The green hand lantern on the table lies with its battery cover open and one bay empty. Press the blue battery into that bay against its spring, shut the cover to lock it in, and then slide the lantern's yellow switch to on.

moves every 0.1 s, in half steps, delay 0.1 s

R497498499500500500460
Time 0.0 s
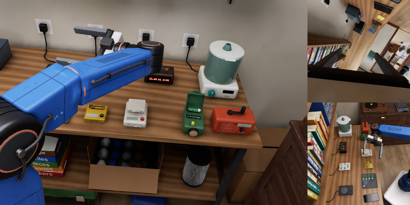C541 R439618447404508526478533408128

R494506502499502492460
R489520504499506481460
R475546508495510465500
R465572514492512449500
R454594519492514437460
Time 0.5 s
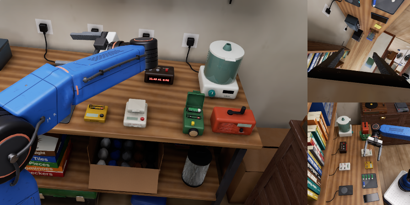C541 R435625448408525530480534408098

R448612521491518430460
R448616521491518430460
R454610521490514433474
R458604519490514437500
R458600519491512441500
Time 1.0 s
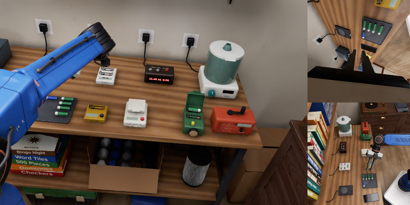C541 R422655455443574536489536407022

R461594516490512444500
R464592519489512442500
R469584519490510444500
R476564514491508456500
R486538508494506470500
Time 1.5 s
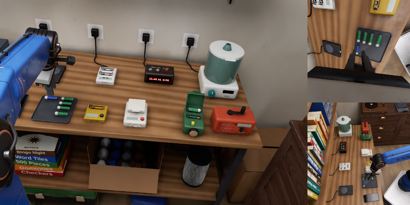C541 R412681460491595531497531405022

R494516502
R498504501500500496500
hold
R499498498
hold
hold
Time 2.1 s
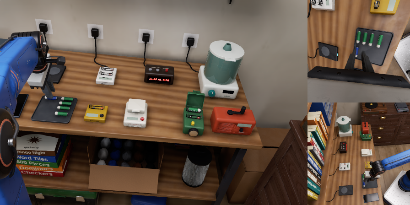C541 R411685460501595530498530405022

R501494497
R500494496
hold
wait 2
R489510511
R480524521498502501500
